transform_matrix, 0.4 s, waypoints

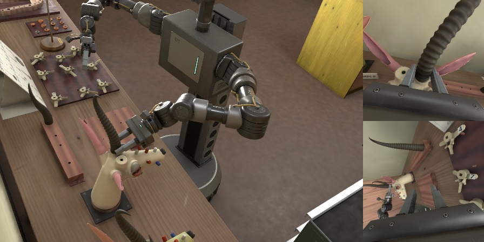R 477 -302 181, 54 68 -50, -17 -49 -85, 37. L 696 252 262, 92 -16 -35, -18 -98 -2, 36. Base. Camera 1165 902 1162, -56 -46 -68, -72 68 13
right matrix: 0.825 -0.173 0.539 0.477 -0.546 -0.493 0.677 -0.302 0.148 -0.853 -0.501 0.181; gripper: 0.037
left matrix: 0.343 -0.177 0.923 0.696 -0.083 -0.984 -0.158 0.252 0.936 -0.022 -0.352 0.262; gripper: 0.036
base: 0.000 0.000 0.000

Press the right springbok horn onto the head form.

right matrix: 0.825 -0.176 0.537 0.480 -0.546 -0.495 0.676 -0.300 0.146 -0.851 -0.504 0.180
left matrix: 0.398 -0.181 0.899 0.695 -0.101 -0.983 -0.153 0.255 0.912 -0.030 -0.410 0.238; gripper: 0.000
